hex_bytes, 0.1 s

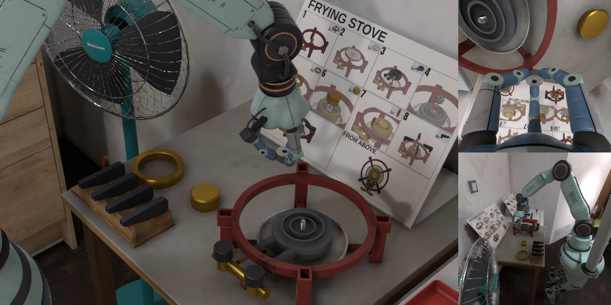R 89 768 1001, 11 99 12, -41 -6 91, 22, tips 0 -19 146, 16 9 146, -18 10 146. Base. Camera 909, 0 61 79, 100 1 0

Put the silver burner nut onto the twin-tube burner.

8416E08057F08057BBF2F800800800800800800800800800800800800
